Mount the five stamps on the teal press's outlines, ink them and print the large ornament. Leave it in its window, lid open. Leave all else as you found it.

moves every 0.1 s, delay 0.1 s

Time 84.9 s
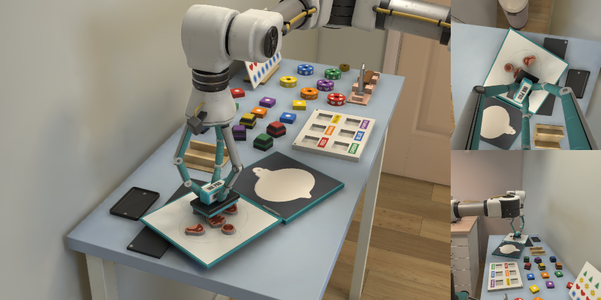C530 R493647467500600500431500573024t500478699i514507699m486508698e554580536

R500508499
R501503499
R500499499
R499495498500500500500
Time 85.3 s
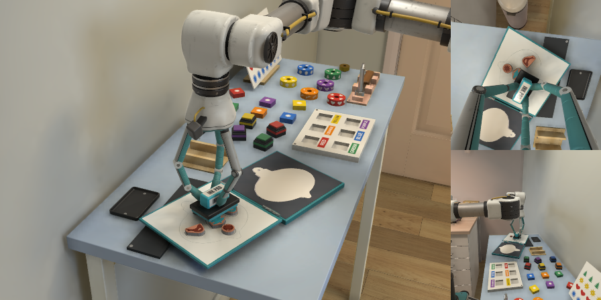C530 R493648467499600500432500573023t500477699i514506698m486507698e554581536

R494493493
R487492486
R482495480
R481499479
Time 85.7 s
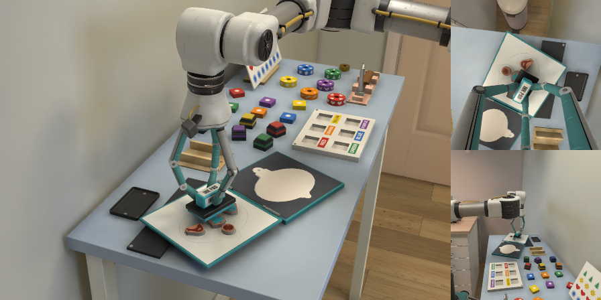C530 R490647465500600500432500573023t500477699i514507699m486507698e553580534

R486505484
R493508491
R498507496
R500503499
